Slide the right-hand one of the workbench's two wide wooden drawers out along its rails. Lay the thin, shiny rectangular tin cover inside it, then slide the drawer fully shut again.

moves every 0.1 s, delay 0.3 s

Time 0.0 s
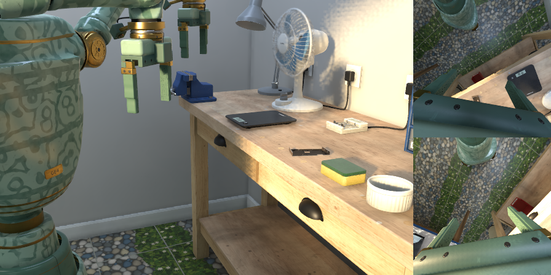C517 R473541450501600500541500591110e418491403 L492528553501600500542500591110e440469604

hold
R500503500 L500503500
R500511500e501505500 L501510500e500507497
R501518499e502511499 L501518499e501517498
R501519499e503514497 L500520499e502523501
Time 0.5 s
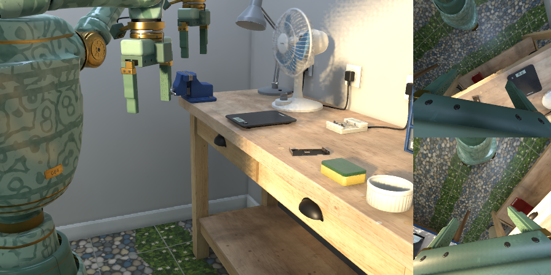C517 R473541450501600500541500591110e418491403 L492528553501600500542500591110e440469604

R499514500e502511497 L499514500e501520503
R497506501e500504499 L497506502e500513503
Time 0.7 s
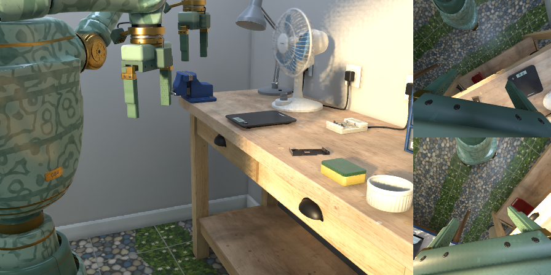C517 R473545450501600500541500591110e418492403 L492532553500600500542500591110e440470603

hold
hold
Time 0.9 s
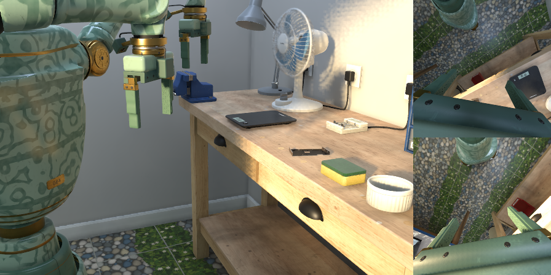C517 R473549450500600500541500591110e419495402 L492536553500600500542500591110e441475604

R500500500
hold
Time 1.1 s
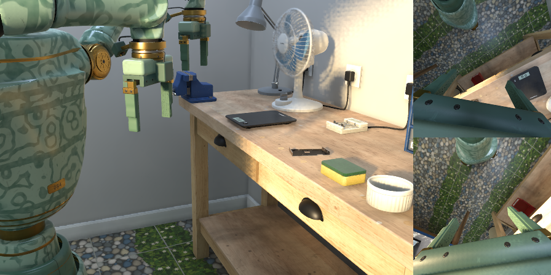C517 R473550450501600500541500591110e419496402 L492537553501600500542500591110e441479604

hold
L499500501
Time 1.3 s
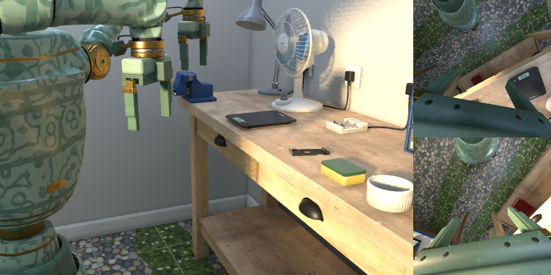C517 R473550450501600500541500591110e419496402 L492537554501600500542500591110e441479605

L500502505500499500500
L501505512500497500500e499509510
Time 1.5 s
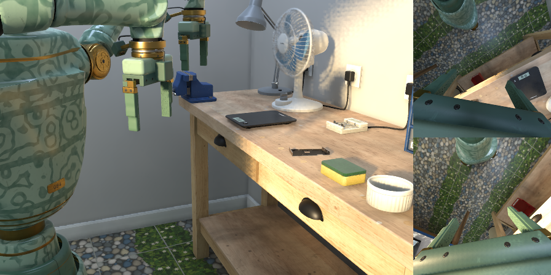C517 R473550450501600500541500591110e419496402 L492537553500600500542500591110e441479605

L501510520501495500500e499516516
L500515526502494500500e498521519
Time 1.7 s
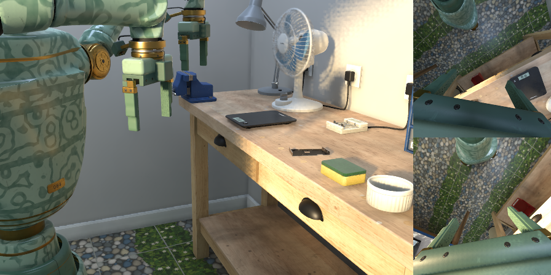C517 R473550450501600500541500591110e419496402 L492537554500600500542500591110e441479605

L500521528502494500500e498527522
L499527528502493501500e500534524
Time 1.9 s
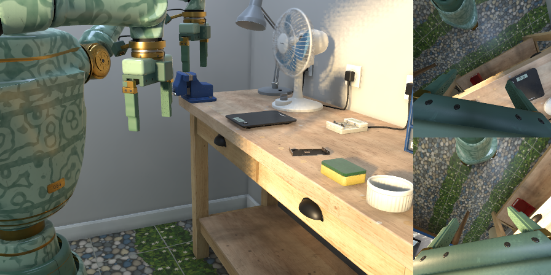C517 R473550450501600500541500591110e419496402 L492539557500600500539500592110e440481607

L499533526502494501500e503541524
L500538521503495500500e507547521
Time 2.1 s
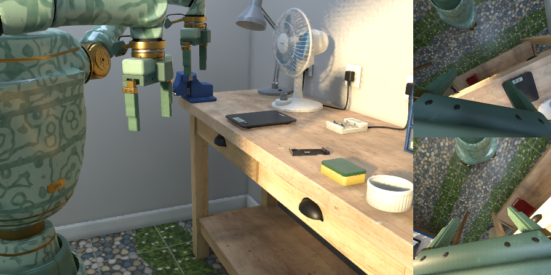C517 R473550450501600500541500591110e419496402 L492543563500600501534498594110e440485611

L501542512503497499500e512553516
L503544501504500498500e518557510
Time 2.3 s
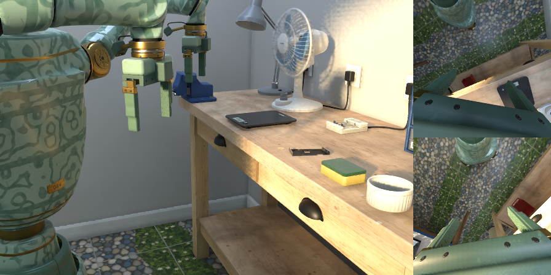C517 R473550450501600500541500591110e419496402 L492549569499600502530498595110e440493616

L505543489504503496500e524556500
L508539476504505494500
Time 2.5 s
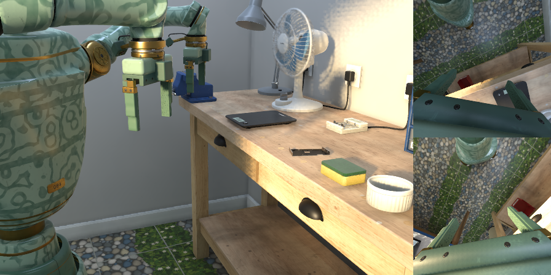C517 R473550450501600500541500591110e419496402 L492558573500600504527496596110e441503621

L512532463504508490500e536554481
L514523452504510486500e539547472
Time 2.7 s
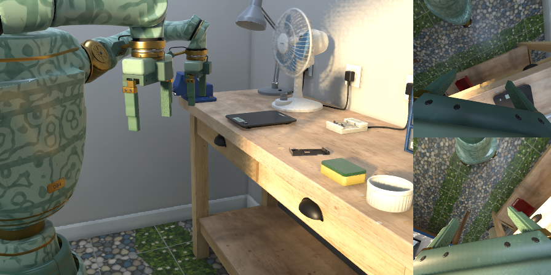C517 R473550450501600500541500591110e419496402 L493568572501600506527493596110e445516624

L515511442503512482500e542537463
L513503436503518480500e541530457
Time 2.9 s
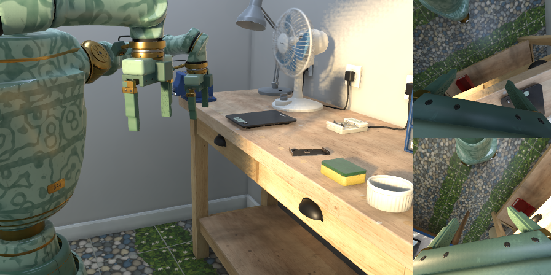C517 R473550450501600500541500591110e419496402 L495577566507599509531489594110e451528622

L514497437507525478500e538521452
L514491440512529475500e535514449
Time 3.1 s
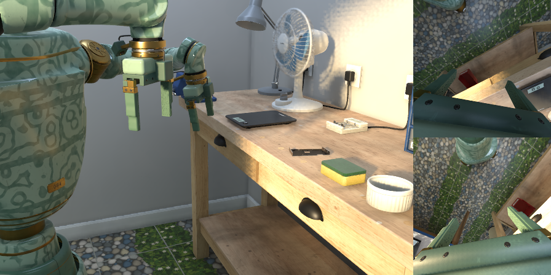C517 R473550451501600500541500591110e419496402 L499581554520597511538482591110e460539616

L512484441513530473500e530508448
L506477441511528472500e525502450
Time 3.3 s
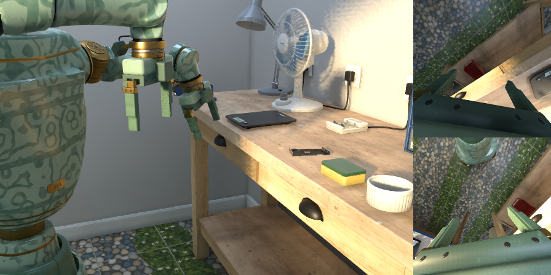C517 R473550450501600500541500591110e419496402 L502581540536593510548472583110e469546607

L507474452511522473500e518500458
L517478476513513475500e508502476
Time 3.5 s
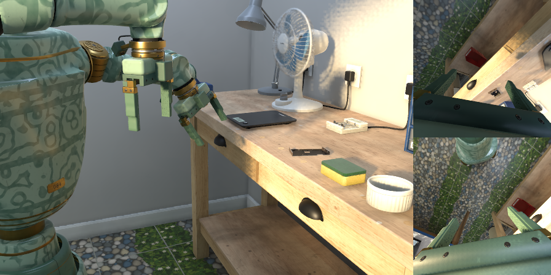C517 R473550450501600500541500591110e419496402 L506578527556583509557454568110e478549595

L523484495514507478500
L520488502514504482500
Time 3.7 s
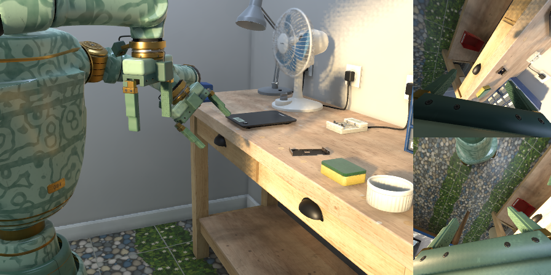C517 R473550450500600500541500591110e419496402 L507573514573568503558436551110e483550584

L515489502512501486500
L509491501508501490500
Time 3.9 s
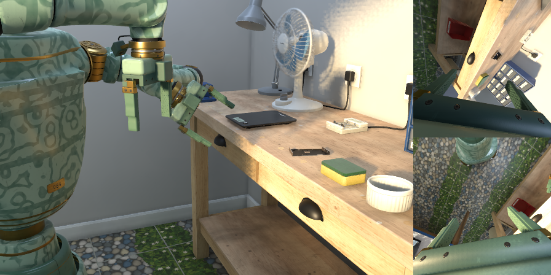C517 R473550450501600500541500591110e419496402 L512569510584554504548422539110e486550578

L504494501505501494500
hold
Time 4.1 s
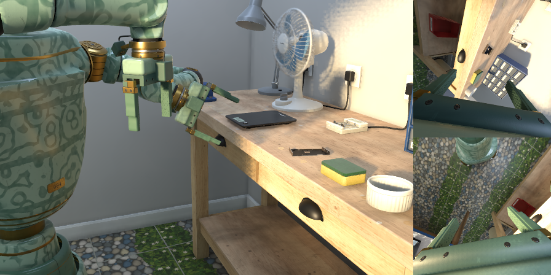C517 R473550450501600500541500591110e419496402 L516566511590543507539413530110e486551577

hold
L500500500
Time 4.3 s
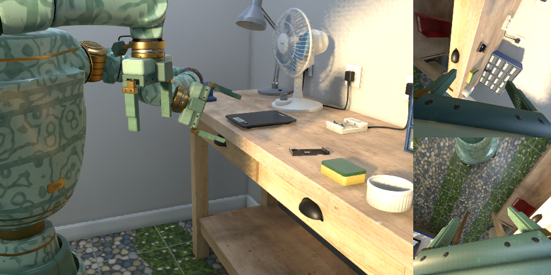C517 R473550450501600500541500591110e419496402 L518564511593536508533409525110e486551576

hold
L500501501500500499460
L506514497501501497460
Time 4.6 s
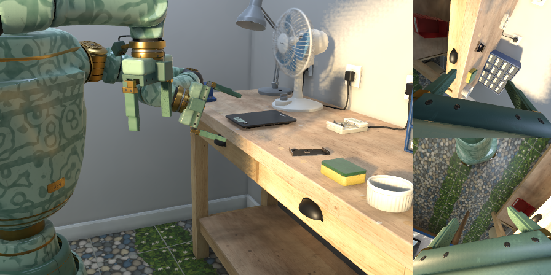C517 R473550450501600500541500591110e419496402 L518564511593535509532408524110e486552576

L513532492503503494460
L517541490504505493500e501500497
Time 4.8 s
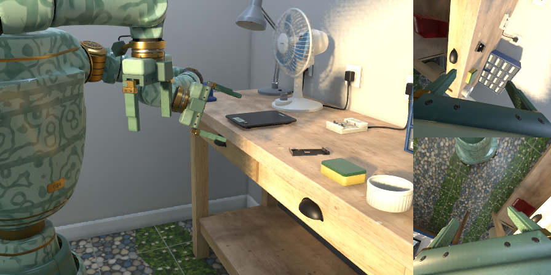C517 R473550450501600500541500591110e419496402 L518564511593535509532408524110e486551576

L517543489505506493500e503499494
L517543490505506492460e502503490
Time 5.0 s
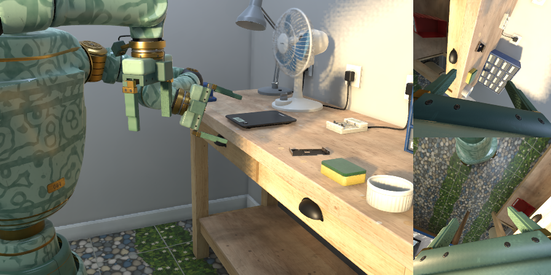C517 R473550450501600500541500591110e419496402 L519567511594533509531408523110e486552576

L516543490504506492482e501506487
L516543490504506493500e501509483
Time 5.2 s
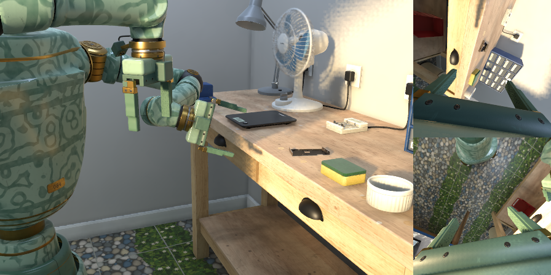C517 R473550450501600500541500591110e419496402 L523576508596527507526405519109e486553575

L516543490504506493500e500512480
L517543489504506493500e498514477
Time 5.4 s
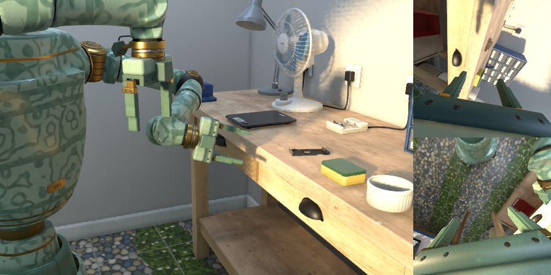C517 R473550450501600500541500591110e419496402 L527585506598521504520403514069e486554572

L517543489504506493500e496517474
L516543490504506493500e494520472
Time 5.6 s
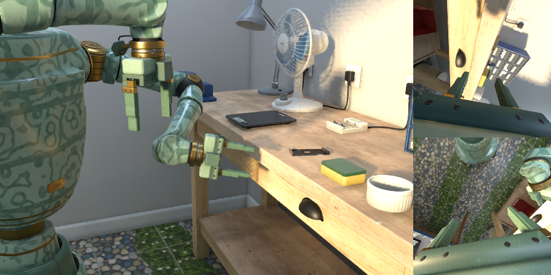C517 R473550450501600500541500591110e419496402 L531595504599515501515402510060e486556568

L515543491504505493500e491522471
L510529494503504496500
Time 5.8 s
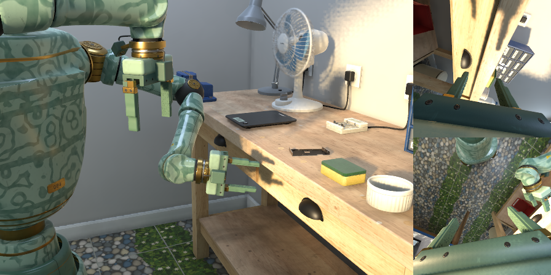C517 R473550450501600500541500591110e419496402 L535604501600509497509401507060e486559563

hold
L500501500
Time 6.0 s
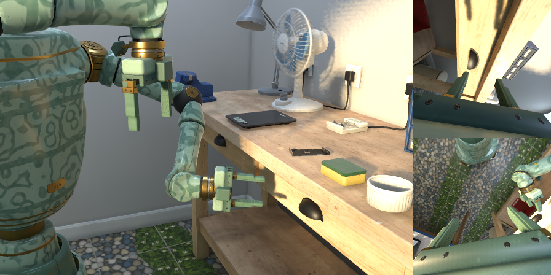C517 R473550450501600500541500591110e419496402 L539614499600503493503400503060e485564557

hold
hold
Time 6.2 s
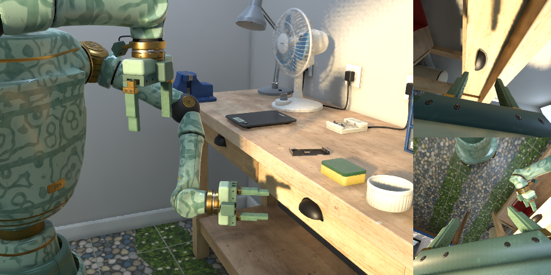C517 R473550450501600500541500591110e419496402 L542621497599499490499400500060e483568552

L505499499
L512499498
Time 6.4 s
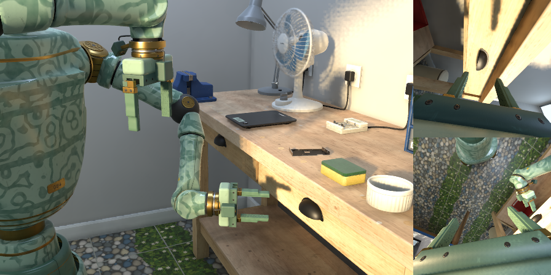C517 R473550450501600500541500591110e419496402 L542621497599500489500400500060e483568552

L519500496
L524500494
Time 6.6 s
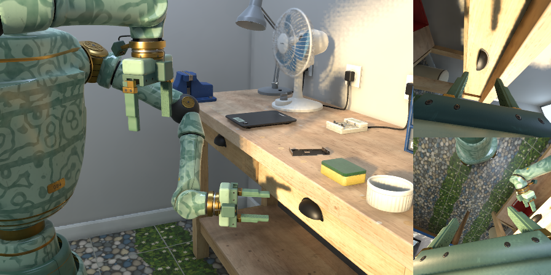C517 R473550450501600500541500591110e419496402 L542621497599500489500400500060e483568551

L527499494500500500500e497502489
L528498494
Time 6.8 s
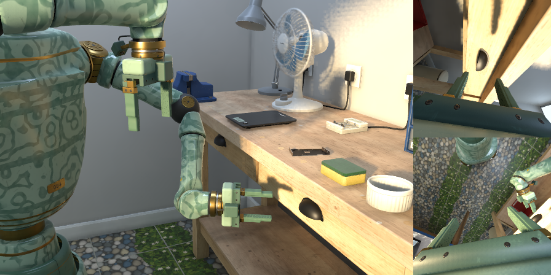C517 R473550450501600500541500591110e419496402 L545621497599500489500400500060e483567550

L526499498
L524500501e497504494
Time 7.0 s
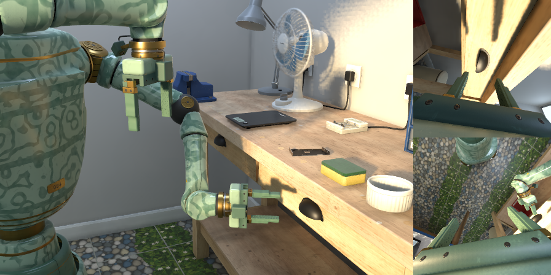C517 R473550450501600500541500591110e419496402 L550621496599500489500400500060e483567548

L520500504
L514500505
